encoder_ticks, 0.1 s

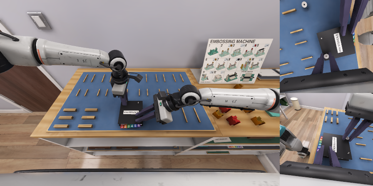R joints 76 48 -99 121 -91 35 -25, 356 6 910, 0 71 -70, 100 1 0, 20. L joints 101 23 -113 96 -81 71 -27, 456 85 909, 0 0 -100, -99 12 0, 21. Torso joints 389. Base. Head 0 50. Camera 147 0 1354, 64 0 -77, 0 -100 0
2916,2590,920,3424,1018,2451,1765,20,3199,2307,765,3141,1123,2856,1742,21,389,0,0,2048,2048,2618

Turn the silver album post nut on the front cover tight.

2915,2588,918,3422,1015,2454,1766,20,3184,2313,786,3142,1108,2871,1432,11,389,0,0,2048,2049,2617
